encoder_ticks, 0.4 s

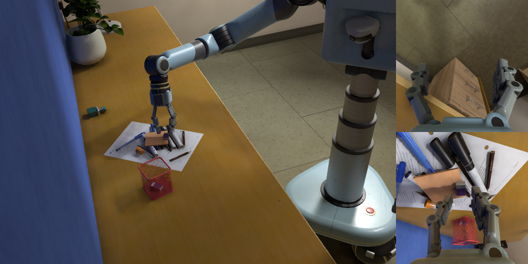R joints 23 54 73 66 -83 -36, 504 -575 52, 31 19 -93, -39 92 6, 34. L joints 53 0 63 0 -115 0, 613 241 82, -5 0 -100, 0 100 0, 104. Torso joints 370. Camera 1462 111 914, -69 -40 -60, -45 89 -7
2309,2664,2875,2801,1100,1634,34,2656,2048,2765,2050,740,2048,104,370

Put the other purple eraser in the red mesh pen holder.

2314,2639,2851,2776,1114,1618,34,2656,2048,2765,2050,740,2048,104,370
